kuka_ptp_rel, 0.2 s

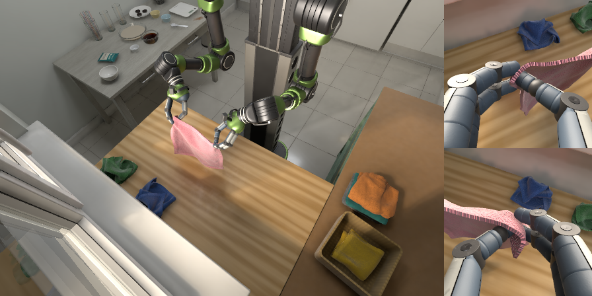R joints 11 -16 138 57 -99 52, 462 -145 1087, 76 27 -59, 42 -90 13, 0, tips 0 -7 146, 12 4 147, -12 5 147. L joints -5 -16 138 50 -89 60, 464 75 1087, 75 -28 -60, -43 -89 -12, 0, tips 0 5 142, 12 -6 144, -12 -7 144. Torso joints 708. Base. Camera 820 407 1833, -40 -35 -85, -57 82 -7

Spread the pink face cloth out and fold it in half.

R: PTP_REL {A1 0.06, A2 -0.80, A3 -0.22, A4 -0.10, A5 0.51, A6 -0.90}
L: PTP_REL {A1 0.00, A2 -0.80, A3 -0.21, A4 0.02, A5 0.66, A6 -0.78}
